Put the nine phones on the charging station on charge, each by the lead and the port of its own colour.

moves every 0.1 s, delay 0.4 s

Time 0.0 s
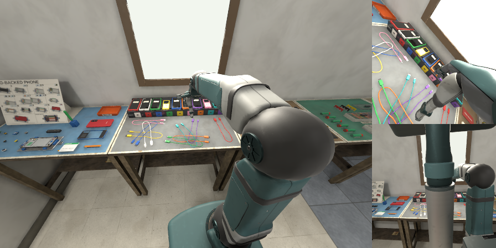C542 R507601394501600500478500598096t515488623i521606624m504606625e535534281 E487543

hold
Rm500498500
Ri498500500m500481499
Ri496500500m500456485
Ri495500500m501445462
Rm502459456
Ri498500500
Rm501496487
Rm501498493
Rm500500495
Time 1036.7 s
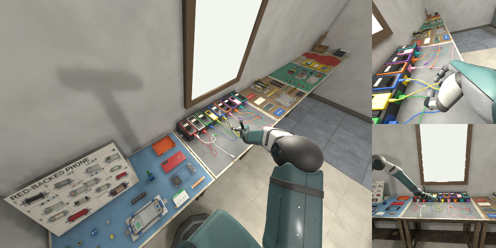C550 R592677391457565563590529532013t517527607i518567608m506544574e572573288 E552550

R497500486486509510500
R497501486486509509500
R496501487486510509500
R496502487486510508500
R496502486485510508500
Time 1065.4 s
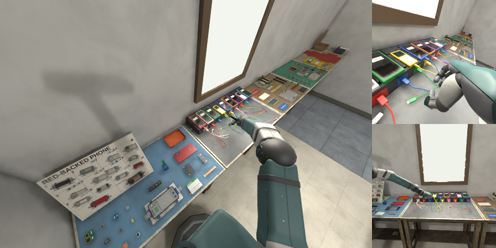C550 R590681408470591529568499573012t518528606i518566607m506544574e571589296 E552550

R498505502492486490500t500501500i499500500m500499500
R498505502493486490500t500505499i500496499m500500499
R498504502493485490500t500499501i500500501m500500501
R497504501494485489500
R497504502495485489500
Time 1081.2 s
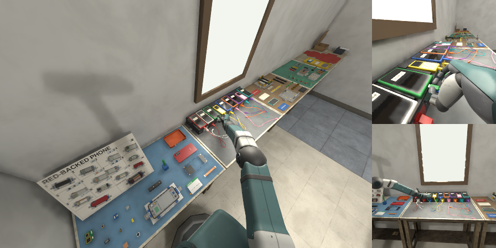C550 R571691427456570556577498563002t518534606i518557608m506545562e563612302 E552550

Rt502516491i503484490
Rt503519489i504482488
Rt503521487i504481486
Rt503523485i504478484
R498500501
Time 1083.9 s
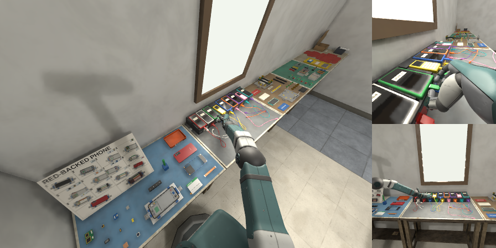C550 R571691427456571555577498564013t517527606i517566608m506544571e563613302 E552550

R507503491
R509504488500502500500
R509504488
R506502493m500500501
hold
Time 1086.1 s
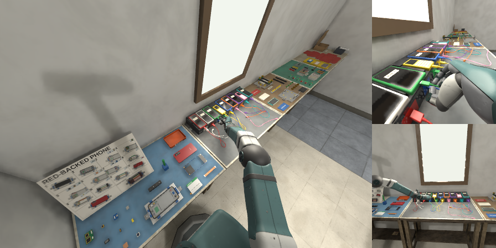C550 R574693423457570557578498562000t518536606i519556608m506544574e565608302 E552550

Ri500502501m500500502
Rt500500501i500502501
hold
Rm500501500
R500499500
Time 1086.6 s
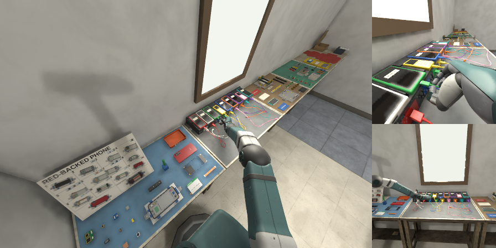C550 R574693423457570557578498562000t518537606i519556608m506543574e565608302 E552550

R499499500
R499498501499500500500
R499498501499500501500
R499499501
hold
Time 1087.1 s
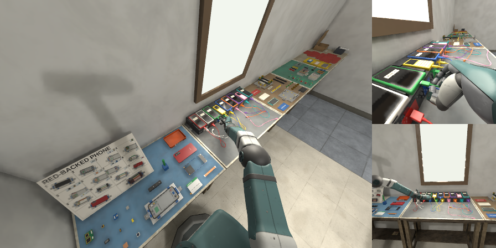C550 R574693423457570557578498562000t518537606i519557608m506544575e565608302 E552550

hold
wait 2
R500500501
R499500502
R498499503
R496499503500499499500i500499500
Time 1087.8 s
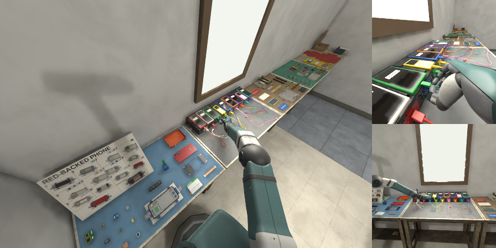C550 R574692423457571556578499562000t517538606i519557608m506544575e564608302 E552550

R496499504
R494500505i500499500
R494500505501499500500
R499500501500500500500m500499500 B500500500
R500500500t502499502
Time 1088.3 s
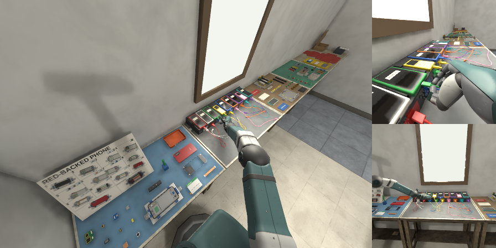C550 R573692424457571556578498563000t517538606i519557608m506544575e564609302 E552550

hold
hold
Ri499501501m499500500
hold
R500500500t502499501
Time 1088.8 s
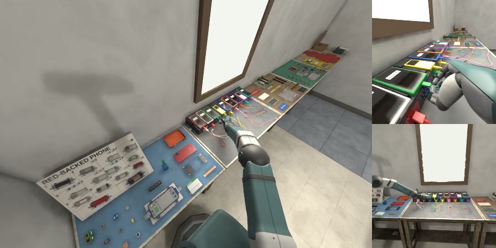C550 R573692424457571556578499562000t517538606i519556607m507543574e564608302 E552550

Rm500501500
hold
hold
R500500500i500500499
hold
Rt501499500
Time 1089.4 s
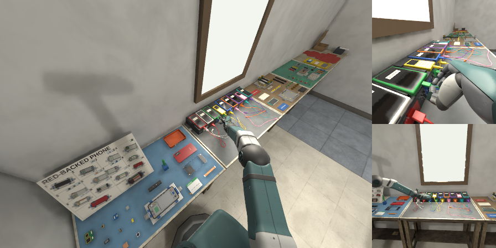C550 R573692423457571556578498562000t518537607i518557608m506544574e564608302 E552550

hold
hold
Rt500490500i499509500
Rt500488501
Rt500488501
Rt499497500
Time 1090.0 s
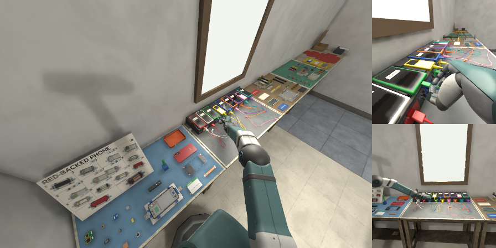C550 R573692423457571556578498563000t518536607i519557607m506544574e564608302 E552550

R502498497t499502499
R506495493500501500500
R511488487i500498500
R515482480499502499500t500506498i501493498m500500498
R514480478497500497500t500503499i500498499m500499500
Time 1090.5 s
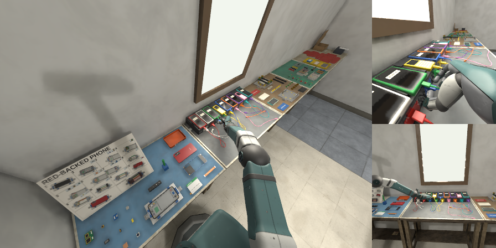C550 R574692422457571556578498562013t517527607i518566608m506544574e564608302 E552550

R510486478492496493500t500501500i499501500
R507492481488492490500t500498501i499503501m500500501
R506495482486490489500
R505496483487489489500
R504497485488488489500
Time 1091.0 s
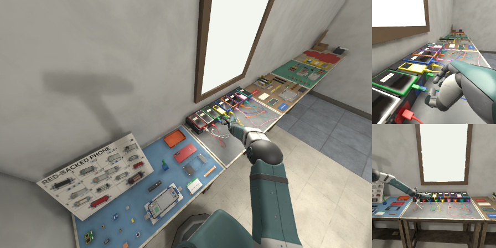C550 R580684412461577550577497564008t517531606i518563607m506543574e567593298 E552550

R503498486489488489500
R502499488491487489500
R501500488492486489500
R500501490492486489500
R499502491493485489500
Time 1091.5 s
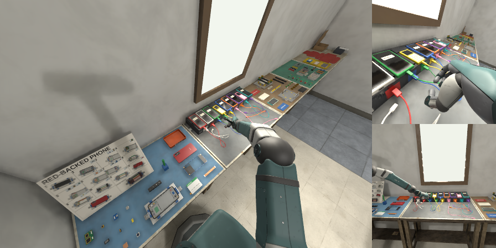C550 R582683404470592527564499577010t517529606i518564607m506543574e568585296 E552550

R499503492494485489500
R498503493495485489500
R498503493495485489500
R498503492496485489500
R498503492497484489500
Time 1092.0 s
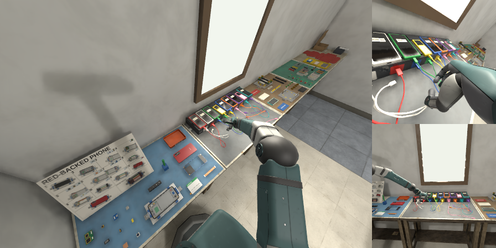C550 R583685398487599507539499592010t517529606i518564607m506543574e568584295 E552550

R498503493498484489500
R498504493499484489500
R498504492500485488500
R498503492501485488500
R499502494501488490500
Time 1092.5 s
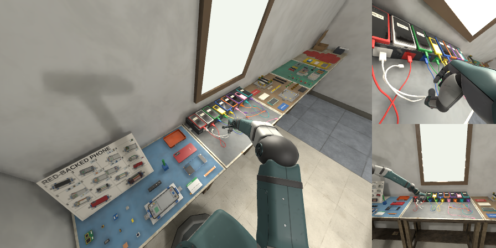C550 R583686394504600500514499599010t517529606i518564607m506543574e567582294 E552550

R499502497500494495500
R500501499
R500500499500500500500
hold
hold
